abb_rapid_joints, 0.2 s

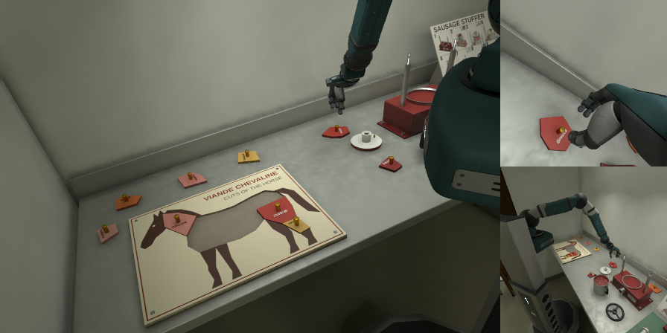R joints 51 70 84 -11 0, 475 -483 105, 0 0 -100, 63 -78 0, 39, tips 15 20 124, 24 74 126, 6 74 125. Torso joints 828. Base. Camera 132 556 637, 49 -66 -57, -85 -51 -14
MoveAbsJ [50.7,69.6,84.0,-10.7,0.5], vmax, fine, tool0;
g_MoveTo 39.3;
Set_thumb [15.4,20.0,123.9];
Set_index [23.7,74.4,125.8];
Set_middle [6.3,74.3,125.3];
Set_torso [827.7];
Set_base [0.0,0.0,0.0];

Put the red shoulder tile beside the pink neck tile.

MoveAbsJ [50.8,69.7,83.8,-10.5,0.2], vmax, fine, tool0;
g_MoveTo 39.5;
Set_thumb [15.3,19.9,123.9];
Set_index [23.7,75.1,125.7];
Set_middle [6.3,73.5,125.9];
Set_base [0.2,0.0,0.0];
